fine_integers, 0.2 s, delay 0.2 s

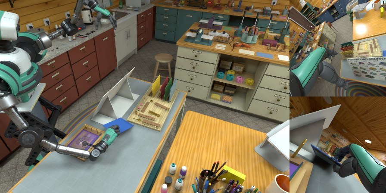R 538 -191 54, 43 68 -59, 35 48 80, 15, tips 16 34 122, 23 63 124, 6 64 124, -10 40 64, -21 39 59. L 506 224 585, 0 0 -100, -100 0 0, 96, tips 15 12 123, 21 -106 124, 4 -106 125, -13 -107 122, -28 -104 102. Base. Camera 642 -1019 977, 8 79 -61, 100 -9 1
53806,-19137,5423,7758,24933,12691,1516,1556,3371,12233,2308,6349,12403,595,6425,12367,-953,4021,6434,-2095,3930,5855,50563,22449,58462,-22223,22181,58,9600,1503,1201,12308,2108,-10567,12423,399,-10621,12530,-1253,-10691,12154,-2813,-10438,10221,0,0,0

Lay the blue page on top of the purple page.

54134,-18929,7448,8073,24265,13904,0,2122,7304,10067,2043,4144,11502,524,4375,11389,-948,4015,5999,-2101,3932,5492,50565,22451,58463,-22207,22173,32,9600,1503,1201,12308,2108,-10567,12423,399,-10620,12530,-1253,-10691,12154,-2813,-10438,10221,-1,-2,-4
